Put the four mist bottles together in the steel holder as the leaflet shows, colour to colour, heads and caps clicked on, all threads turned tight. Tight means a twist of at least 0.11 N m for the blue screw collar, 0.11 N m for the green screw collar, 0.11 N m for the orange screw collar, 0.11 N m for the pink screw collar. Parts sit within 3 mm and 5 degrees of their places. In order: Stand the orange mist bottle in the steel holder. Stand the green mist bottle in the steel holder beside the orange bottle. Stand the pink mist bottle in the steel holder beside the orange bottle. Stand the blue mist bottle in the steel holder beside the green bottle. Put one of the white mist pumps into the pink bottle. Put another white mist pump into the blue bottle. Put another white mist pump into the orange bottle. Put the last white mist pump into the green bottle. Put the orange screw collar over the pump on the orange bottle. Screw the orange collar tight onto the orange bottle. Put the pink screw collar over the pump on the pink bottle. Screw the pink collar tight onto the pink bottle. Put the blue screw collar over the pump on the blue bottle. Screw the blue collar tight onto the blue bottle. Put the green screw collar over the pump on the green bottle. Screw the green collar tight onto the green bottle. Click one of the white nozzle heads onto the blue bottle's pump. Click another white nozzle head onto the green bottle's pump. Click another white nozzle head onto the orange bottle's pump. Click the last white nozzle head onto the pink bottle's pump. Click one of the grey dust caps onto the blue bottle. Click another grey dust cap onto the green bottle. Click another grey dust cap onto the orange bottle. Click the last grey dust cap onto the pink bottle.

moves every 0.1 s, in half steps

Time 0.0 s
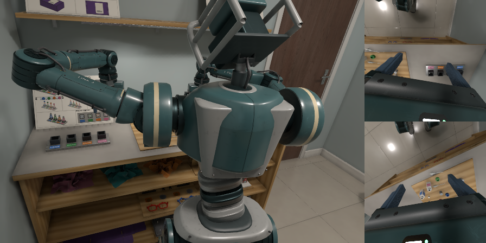C526 R528605490499600500401499487110e602563483 L434599459500600500401500486110e412540388

hold
B504500497
B515500488
B529500476
B543500465
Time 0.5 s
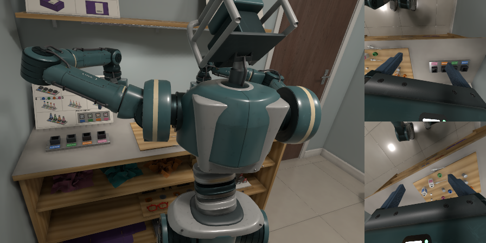C526 R531604498499600501400499491110e604563487 L436599472500600501400500490110e411540398

B553499456
B560499451
B562499449
B560499451
B555499455
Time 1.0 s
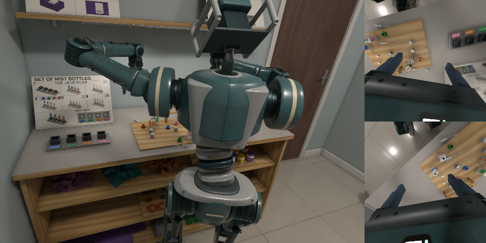C526 R549605530499600500400499509110e618563505 L451600521500600500400500508110e413540451

B546499462
B535499470
B520500482
hold
hold
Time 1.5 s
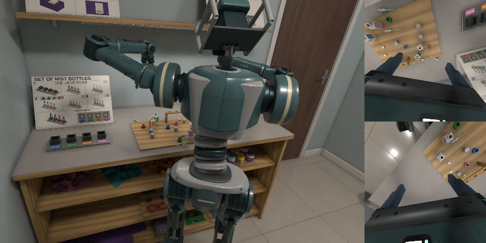C526 R558605542499600500401499517110e627563514 L460599540500600500401500515110e417539479

hold
hold
hold
hold
hold
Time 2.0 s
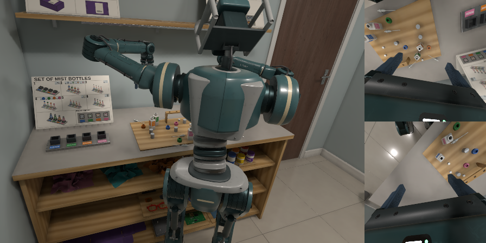C526 R558605541499600500401499516110e627563513 L460599540500600500401500515110e417540478

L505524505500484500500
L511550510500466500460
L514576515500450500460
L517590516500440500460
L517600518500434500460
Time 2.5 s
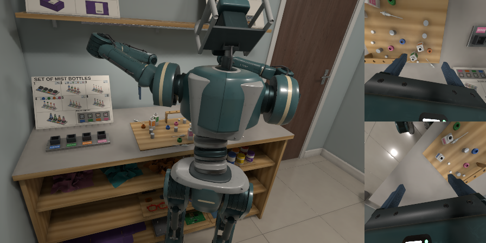C526 R558605541499600501401499516110e627563513 L463617543500600500403500476084e420538484

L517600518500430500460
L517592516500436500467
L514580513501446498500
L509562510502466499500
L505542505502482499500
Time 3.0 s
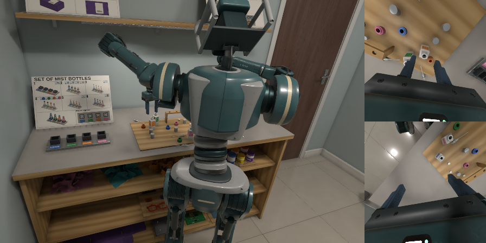C526 R558605541499600500401499516110e627563513 L466638546499600500423499436047e427538499

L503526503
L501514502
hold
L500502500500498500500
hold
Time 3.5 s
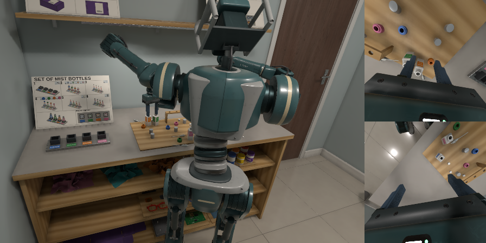C526 R558605541499600500401499516110e627563513 L466640547500600500425500434047e428539501

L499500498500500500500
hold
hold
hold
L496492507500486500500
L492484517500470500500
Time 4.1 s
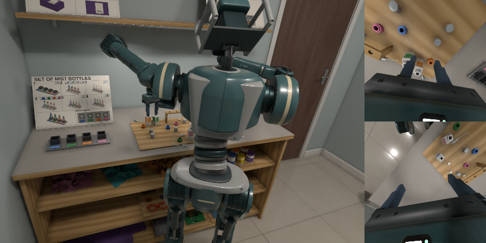C526 R558605541499600500401499516110e627563513 L466640547500600500427500432047e428539501

L489486520500452500500
L489494520500440500500
L491500519500436500500
L491500519500436500500
L490500517500436500500
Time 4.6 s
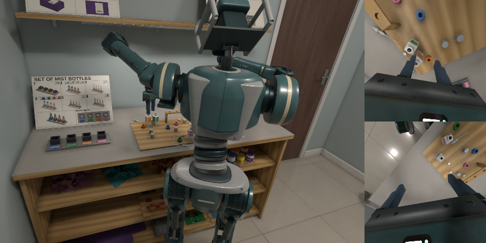C526 R558605541499600500401499517110e627563513 L463638552500600500471500404047e430538502

L488500518498434501500
L489502520498434501500
L491502519500434500500
L490502517501436502500
L490504517501438502500
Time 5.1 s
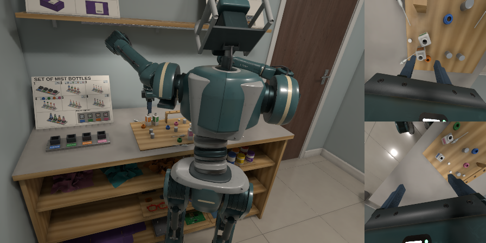C526 R558605541499600500401499516110e627563513 L460638557500600500530500405047e433536505

L491508515500450500500
L493512512500464500500
L496510507500480500500
L499506504500490500500
hold
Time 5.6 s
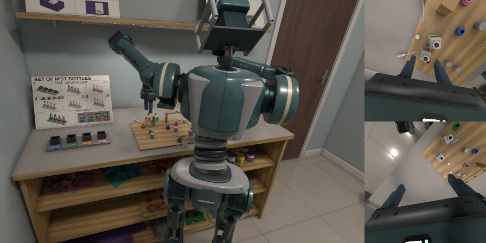C526 R558605541499600500401499516110e627563513 L458640559500600500557500418047e435537508

hold
L500500500500500500500
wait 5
L499522498500498500500
L499544496500496500500
L499558496500496500500
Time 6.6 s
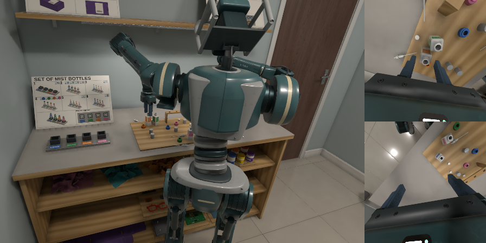C526 R558605541499600500401499516110e627563513 L458646559500600500559500419047e436539509

L499556498500496500494
L499546498
L500534500
L501518502
hold
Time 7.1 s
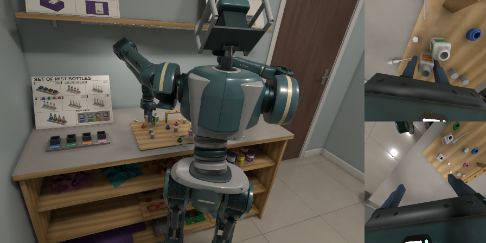C526 R558605541499600500401499516110e627563513 L458655559500600500560500420041e438544514

hold
L499500498500500500460
hold
hold
hold
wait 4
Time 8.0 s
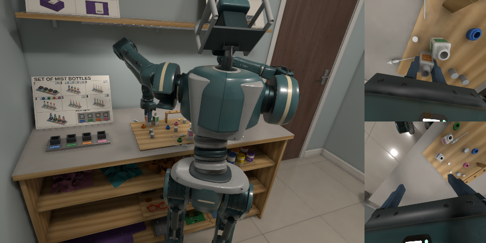C526 R558605541499600500401499516110e627563513 L458655559500600500560500420029e438544514

L493476496
L478454487502506499500
L448454466502528499500
L422470446500550500500e432494415
L406482436500564500500e429508403
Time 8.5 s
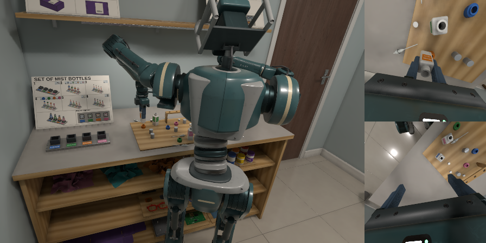C526 R558605541499600500401499516110e627563513 L448647552500600501543501410029e428541501

L406488434500570500500e441506404
L405492430498572501500e456502410
L403494430499572502500e474486424
L399494430499572502500e489472437
L396492428501574502500e497468443
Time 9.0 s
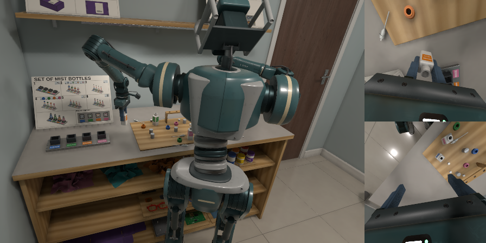C526 R558605541499600500401499516110e627563513 L424645534500600501481501402029e418539479

L394490427500574500500e497474443
L396490428500574500500
L399490431501572502500
L402492433501570502500
L411494439498564501500
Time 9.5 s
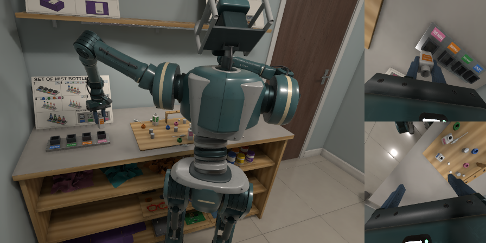C526 R558605541499600500401499516110e627563513 L397643515500600501425501434029e417535464

L427498449498554501500
L447504462501540502500
L465512476501524502500
L480512487500514500500
L490508494
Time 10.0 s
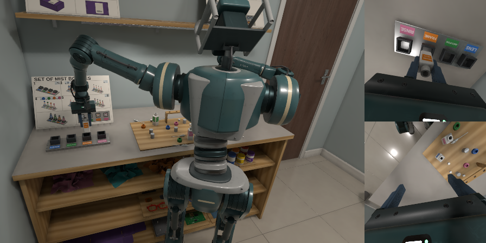C526 R558605541499600500401499517110e627563513 L385644506500600500408500461029e415539459

hold
L499500498
hold
hold
L500500500500502500500
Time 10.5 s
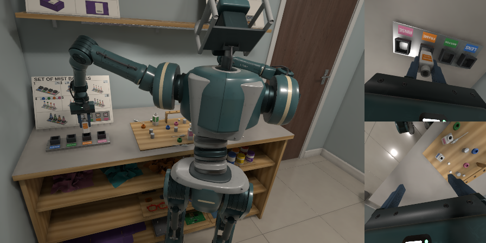C526 R558605541499600500401499517110e627563513 L384645505500600500408500462029e415539459

hold
hold
hold
L499504498499500502500
L501510498
L501512498499500502500
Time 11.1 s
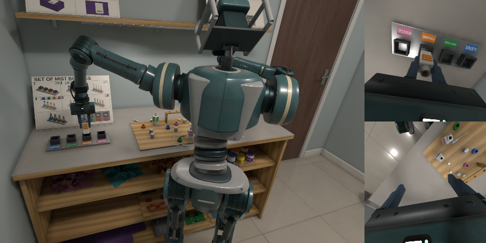C526 R558605541499600500401499516110e627563513 L384646505499600499407499463029e415539459

L501512498
L500512500
L500512500
L500512500
L500512500
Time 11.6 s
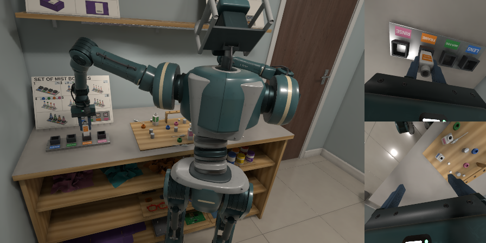C526 R558605541499600500401499516110e627563513 L384649505499600499407499463029e414541460

L500512500
L498512501
L500512500
L500512500
L500512500
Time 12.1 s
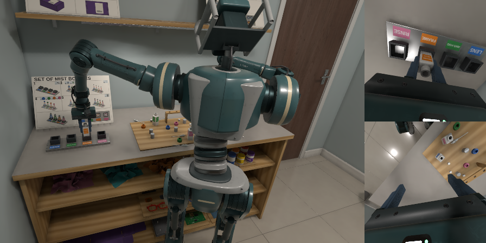C526 R558605541499600500401499516110e627563513 L384652505499600499407498463029e414543461

L500510500
L500510500
L500512500
L500510500
hold
hold
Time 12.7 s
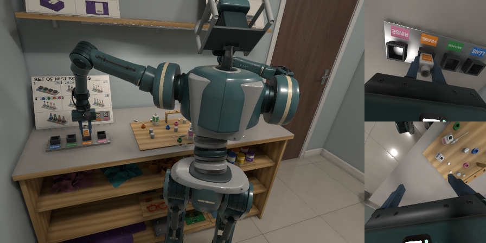C526 R558605541499600500401499516110e627563513 L384654505499600499407498463029e413544462

L500500500
hold
hold
hold
L500500500500500500514
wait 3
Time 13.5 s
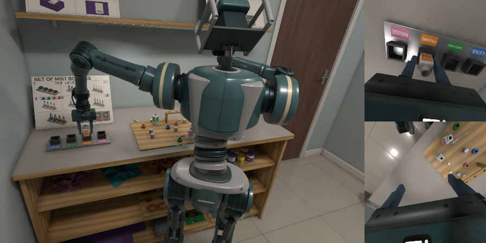C526 R558605541499600500401499516110e627563513 L384654504499600499407498463043e413544462

L500490500500500500504
L500464500
L505434503500502500500
L517412508500508500500
L540410525500518500500
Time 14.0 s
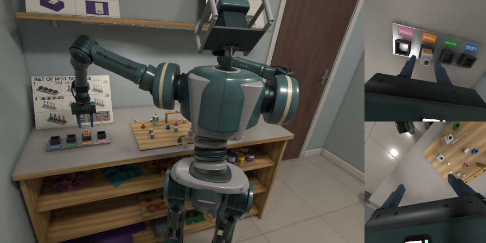C526 R558605541499600500401499516110e627563513 L386642505498600499406498465047e416537458

L575438548499532498500
L602470566499542498500
L614496573499548498500
L617506575500548500500e493520543
L619508574499548498500e489536551
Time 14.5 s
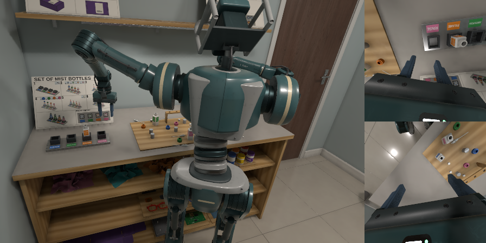C526 R558605541499600500401499517110e627563513 L411634522499600499400499501047e417534462

L617508577499546498500
L616508577499546498500
L612508572502546499500
L595506564502540499500
L578504554502532499500e499676535
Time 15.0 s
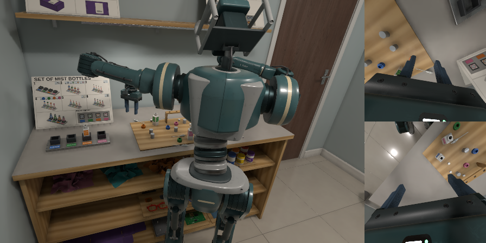C526 R558605541499600501401499516110e627563513 L440636541499600499409499541047e412561475

L576504552501530498500e525672549
L589504561502536499500e550646574
L595506562502538499500e566614584
L585506556502534499500e564576576
L569510544500526500500e553546560
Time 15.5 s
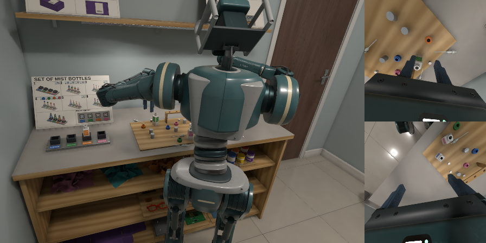C526 R558605541499600500401499517110e627563513 L462638556500600500425500566047e424595493

L547514529500518500500
L530514519500510500500
L515510510502506499500
L507506504
hold
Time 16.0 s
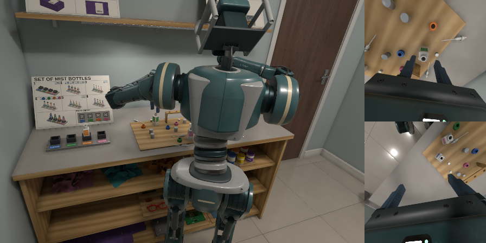C526 R558605541499600500401499516110e627563513 L469640561500600500432500574047e430599499

hold
hold
L500500500
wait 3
L504522499500490500500
L506544498500482500500
L506558498498484499500
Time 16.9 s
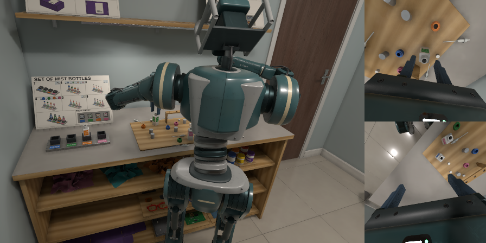C526 R558605541499600500401499516110e627563513 L470645561500600500428500569047e430601498

L504556501500490500494
L502548499500496500500
L500536500
L500520500
hold
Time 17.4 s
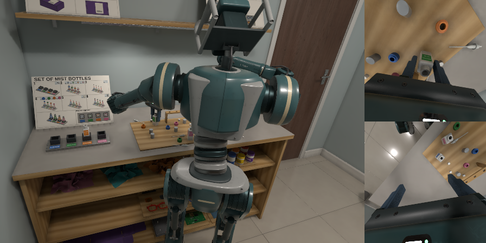C526 R558605541499600500401499516110e627563513 L471656561500600500425500566041e432605497

hold
L500498500500500500460
hold
L500500500
hold
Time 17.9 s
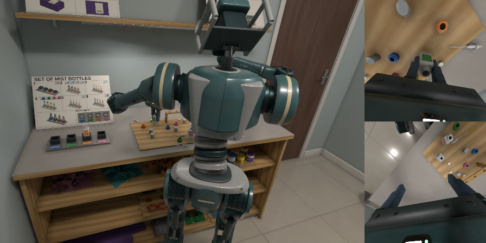C526 R558605541499600500401499516110e627563513 L471656561500600500425500566029e432605497

hold
hold
L488480493500498500500
L473460484500496500500
L448456468500488500500
L423466452500480500500
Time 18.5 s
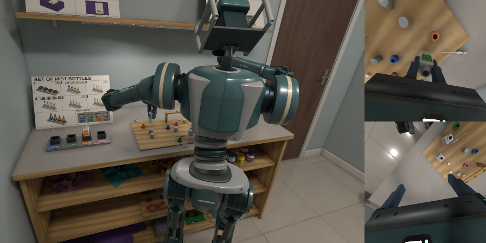C526 R558605541499600500401499516110e627563513 L463649556500600500421500561029e427600493

L402472441500474500500
L394474437498472501500
L406476440498474501500
L418478449498476499500
L421478451498476499500e495320472
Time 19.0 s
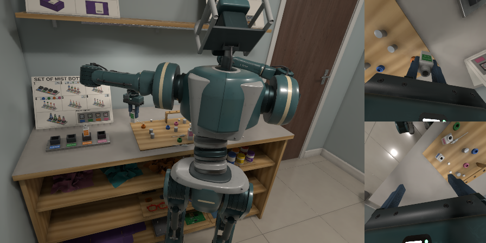C526 R558605541499600500401499516110e627563513 L438643541500600499409500541029e412567476

L407474444500472500500e515338469
L392472437502470499500
L385472433500468500500
L386472435498468501500
L388472436498470501500
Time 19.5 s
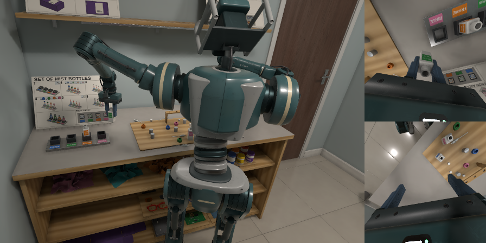C526 R558605541499600500401499516110e627563513 L410635524500600500401500514029e417536465

L390474436500470500500
L387474433501468502500
L389474434499468502500
L390474436498470501500
L392482437500470500500
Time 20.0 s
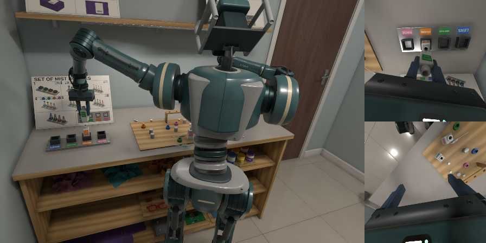C526 R558605541499600500401499516110e627563513 L381628506500600500401500486029e418532455

L402506443500472500500
L422532454498474501500
L454554473498478501500
L480564489501482502500
L495558497501488502500e491524521
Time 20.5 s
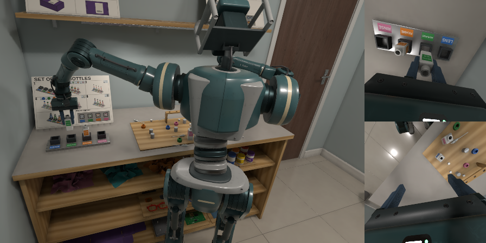C526 R558605541499600500401499516110e627563513 L367639497500600500406500466029e414541456

L500540500
L502524499498498501500
L502512499500498500500
hold
L501500502
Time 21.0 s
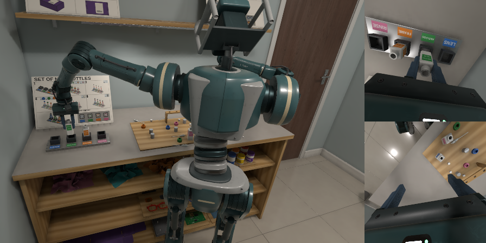C526 R558605541499600500401499516110e627563513 L367644497500600500407500464029e413544459

L501500502
hold
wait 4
L501504498499498502500
L501510498
L501512498501498502500
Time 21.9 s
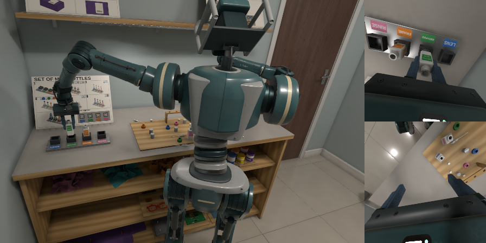C526 R558605541499600500401499516110e627563513 L367645497499600499407499463029e413544459

L500512500
L500512500
L500512500
L500512500
L500512500
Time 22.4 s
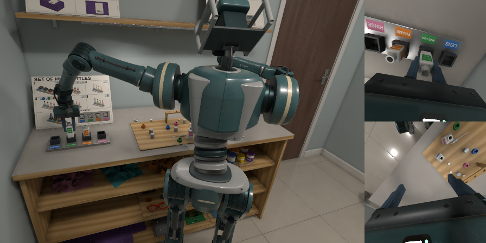C526 R558605541499600500401499516110e627563513 L367648497498600500407498463029e413545460

L500512500
L500512500
L500510500
L500510500
L500512500
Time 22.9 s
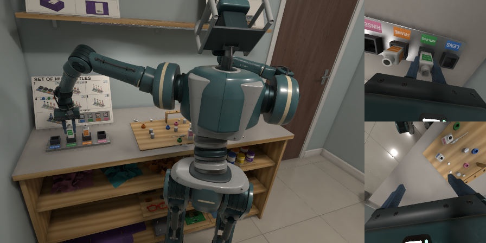C526 R558605541499600500401499516110e627563513 L367651497498600500407499463029e412547460

L500512500
L500512500
L500510500
L500508500
hold
